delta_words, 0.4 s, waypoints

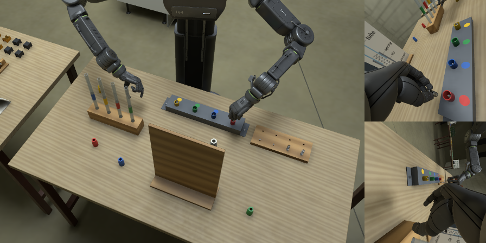R -208 1175 965, 7 84 -54, 99 0 13, 26, tips 13 13 104, 12 66 105, 6 37 62, -8 34 56, -18 33 50. L 225 1174 853, 1 100 0, 92 -1 38, 3, tips 13 -31 104, 20 -46 105, 5 -48 105, -8 -35 50, -18 -34 45. Base. Camera 1287, 0 82 57, 100 0 0

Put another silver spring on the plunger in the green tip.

R right 0 close 1t500500500i500500500m500500500r500500500l500500500 L left 138 up 9 away 71 cw 11 tipleft 1 close 3t501496498i499503499m501503499r500501501l500500500 B500500500
